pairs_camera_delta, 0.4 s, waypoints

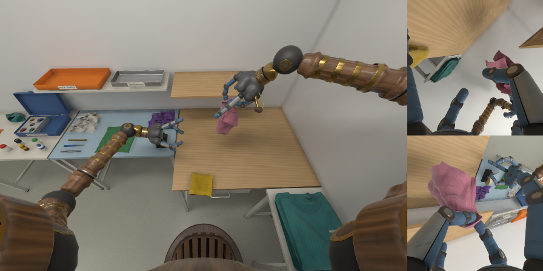R 112 -165 699, -54 25 80, -70 -67 -25, 1, tips 0 -11 174, 115 0 177, -3 10 174, -115 0 177. L -136 10 877, 97 14 22, -3 -79 61, 49, tips 0 34 179, 146 0 157, 0 -35 179, -146 0 157. Base. Head 0 52. Camera 1730, 0 -61 -79

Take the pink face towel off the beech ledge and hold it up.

R: position x=+0 y=+0 z=+0 grip=-1 thumb thumb_x=+0 thumb_y=+16 thumb_z=-11 index index_x=+1 index_y=+0 index_z=+0 middle middle_x=+2 middle_y=-27 middle_z=-21 ring ring_x=-1 ring_y=+0 ring_z=+0 | L: grip=+1 thumb thumb_x=+0 thumb_y=-1 thumb_z=+0 index index_x=+0 index_y=+0 index_z=+0 middle middle_x=+0 middle_y=+0 middle_z=+0 ring ring_x=+0 ring_y=+0 ring_z=+0 | base forward=+0 left=+0 turn_left=+0.0 | head pan=+0.1 tilt=+0.0
